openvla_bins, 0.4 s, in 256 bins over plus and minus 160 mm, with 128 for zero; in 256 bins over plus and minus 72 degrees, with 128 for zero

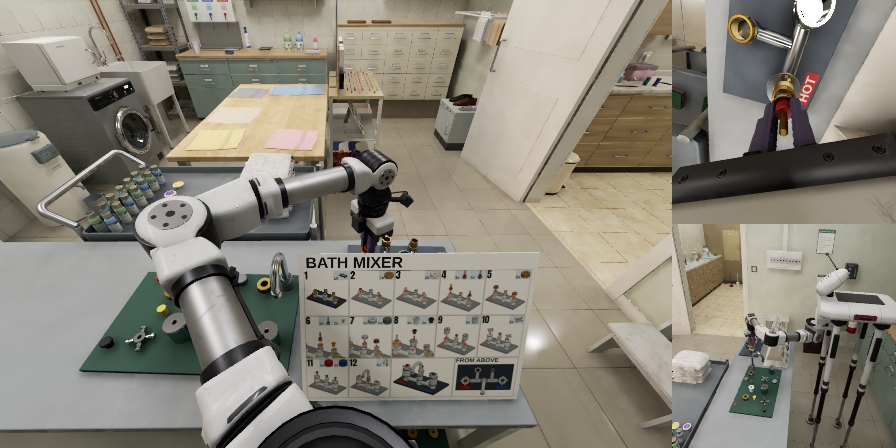R 83 58 674, 0 75 66, 48 58 -66, 17. Base. Camera 1462, 0 -75 -66

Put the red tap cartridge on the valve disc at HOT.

128 135 134 128 128 128 23 128 128 128
